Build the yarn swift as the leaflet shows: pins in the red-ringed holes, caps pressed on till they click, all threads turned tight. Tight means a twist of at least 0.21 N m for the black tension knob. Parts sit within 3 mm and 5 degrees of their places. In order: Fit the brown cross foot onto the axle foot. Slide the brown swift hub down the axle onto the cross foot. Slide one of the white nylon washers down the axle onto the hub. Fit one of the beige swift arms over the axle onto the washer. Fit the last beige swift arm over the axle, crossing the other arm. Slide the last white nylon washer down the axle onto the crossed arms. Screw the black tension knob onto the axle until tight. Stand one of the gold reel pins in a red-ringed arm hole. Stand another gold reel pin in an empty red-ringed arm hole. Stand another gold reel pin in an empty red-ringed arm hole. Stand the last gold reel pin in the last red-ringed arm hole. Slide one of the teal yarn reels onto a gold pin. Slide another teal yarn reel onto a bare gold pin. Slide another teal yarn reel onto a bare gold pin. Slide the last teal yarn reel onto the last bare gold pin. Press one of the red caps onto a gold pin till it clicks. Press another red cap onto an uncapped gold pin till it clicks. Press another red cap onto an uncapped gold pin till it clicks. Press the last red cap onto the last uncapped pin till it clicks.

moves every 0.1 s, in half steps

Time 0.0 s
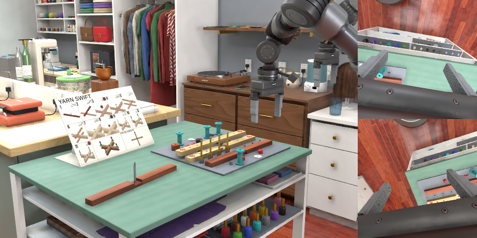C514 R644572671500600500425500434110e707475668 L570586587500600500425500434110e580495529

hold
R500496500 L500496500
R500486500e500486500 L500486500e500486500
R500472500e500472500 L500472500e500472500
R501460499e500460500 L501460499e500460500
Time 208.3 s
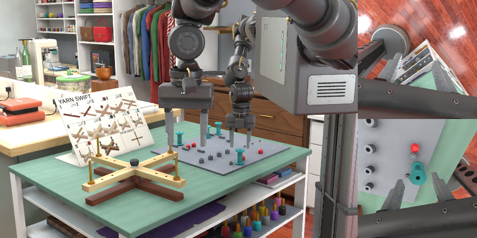C514 R559631656500600500597500474053e571518703 L503570471500600500401500517060e523481417

hold
hold
hold
R499512501500498500500
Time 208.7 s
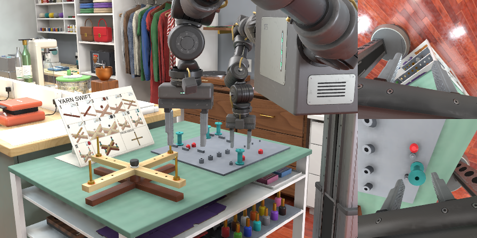C514 R559632656500600500597500474053e570518703 L503570471500600500401500517060e523481417

R497524500
R497530500
R500526500
hold
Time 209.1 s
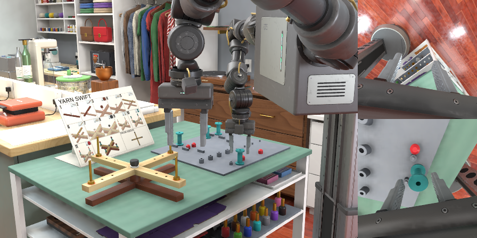C514 R559637656500600500597500475053e564521703 L503570471500600500401500517060e523481417

R503504500
hold
hold
hold
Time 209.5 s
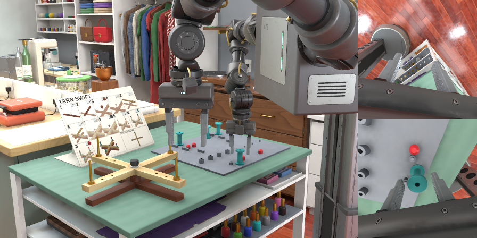C514 R559638656500600500597500475053e564522703 L503570471500600500401500517060e523481417

R499500499500500500460
R499500499500500500460
R500500500500500500460
R500500500500500500460
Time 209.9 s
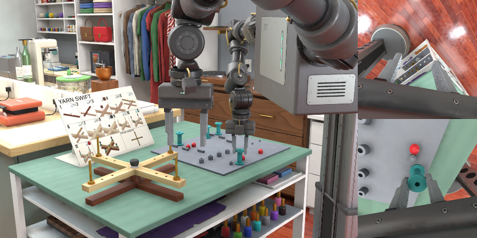C514 R559638656500600500597500475033e564522703 L503570471500600500401500517060e523481417

R500500500500500500467
R500500500
R500494500
R500482500
R499464501e530476504
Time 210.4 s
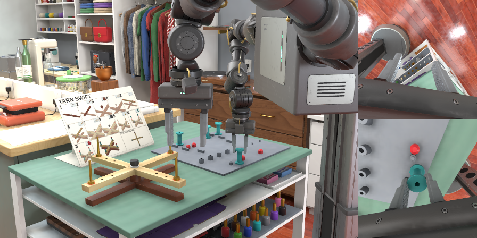C514 R559636656500600500597500475032e565521703 L503570471500600500401500517060e523481417

R494448503e535464504
R476442518e537458500
R449444537e537464500
R427452554
